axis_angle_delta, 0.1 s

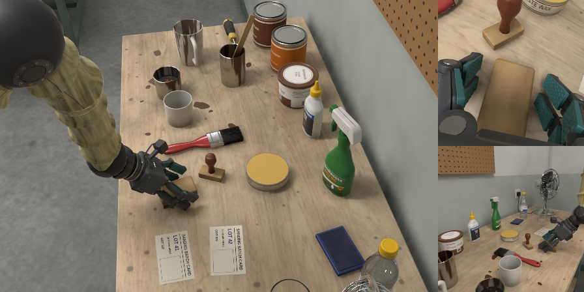R 706 -415 27, 56 -35 -75, -53 -85 0, 84. Camera 182 -995 965, 53 45 -72, 62 -79 -5

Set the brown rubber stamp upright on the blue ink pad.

position: 0.0 0.0 0.1
